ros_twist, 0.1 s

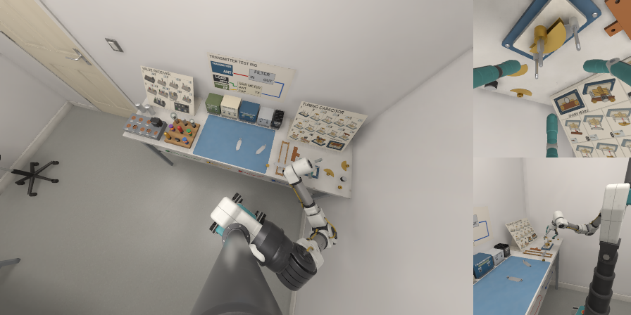R 582 -158 127, 57 -25 -78, 73 58 35, 88, tips 0 -51 200, 44 25 200, -43 25 199. Base. Camera 23 26 1103, 28 23 -93, 61 -79 0

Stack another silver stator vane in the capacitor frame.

twist: {linear: {x: -0.073, y: 0.241, z: -0.005}, angular: {x: -0.12, y: 0.04, z: 0.77}}
gripper: {position: 0.118}
thumb: {thumb_x: 0.000, thumb_y: -0.055, thumb_z: 0.000}
index: {index_x: 0.049, index_y: 0.036, index_z: 0.001}
middle: {middle_x: -0.051, middle_y: 0.030, middle_z: -0.001}
cmd_vel: {linear: {x: 0.000, y: 0.000}, angular: {z: 0.00}}
